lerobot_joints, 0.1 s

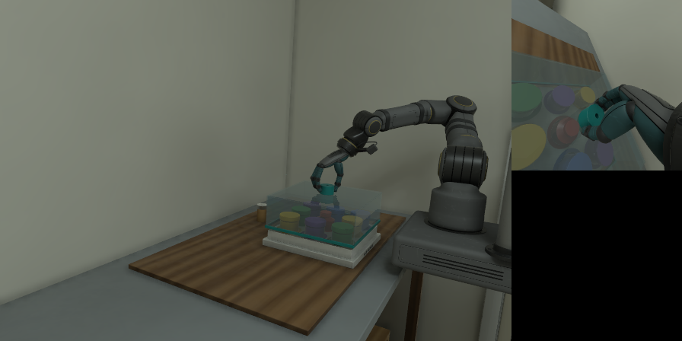R joints 86 62 108 139 -72 45 23, 388 86 177, 0 0 -100, 79 61 0, 32, tips 12 18 104, 18 63 105, 3 62 105. Torso joints 529. Base. Camera -6 1125 420, 52 -84 -18, -85 -53 4
{"j1.pos": 86.2, "j2.pos": 61.7, "j3.pos": 107.5, "j4.pos": 138.7, "j5.pos": -72.4, "j6.pos": 44.6, "j7.pos": 23.3, "grip.pos": 40, "thumb_x.pos": 12.4, "thumb_y.pos": 17.9, "thumb_z.pos": 104.0, "index_x.pos": 17.8, "index_y.pos": 62.7, "index_z.pos": 105.2, "middle_x.pos": 3.2, "middle_y.pos": 62.1, "middle_z.pos": 104.9, "t1.pos": 528.8, "forward.pos": 0.0, "left.pos": 0.0, "turn_left.pos": 0.0}

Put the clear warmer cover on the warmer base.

{"j1.pos": 86.4, "j2.pos": 61.8, "j3.pos": 107.6, "j4.pos": 138.9, "j5.pos": -72.4, "j6.pos": 44.5, "j7.pos": 23.1, "grip.pos": 22, "thumb_x.pos": 14.8, "thumb_y.pos": 43.6, "thumb_z.pos": 95.2, "index_x.pos": 17.1, "index_y.pos": 44.8, "index_z.pos": 100.2, "middle_x.pos": 3.7, "middle_y.pos": 52.3, "middle_z.pos": 101.9, "t1.pos": 529.0, "forward.pos": -0.1, "left.pos": 0.0, "turn_left.pos": 0.0}
